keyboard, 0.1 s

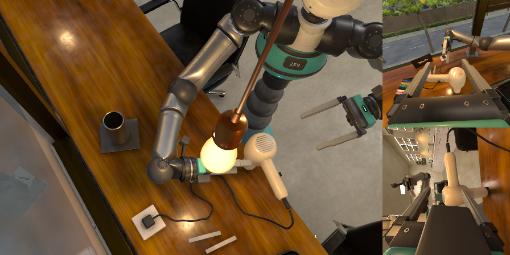R 187 843 242, 96 25 13, -26 97 3, 80. L 356 720 306, -90 33 -29, -30 4 95, 80. Camera 1084, 6 92 39, 100 -6 0

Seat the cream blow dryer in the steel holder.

R> d7 f3 s2 k2 q3 j2
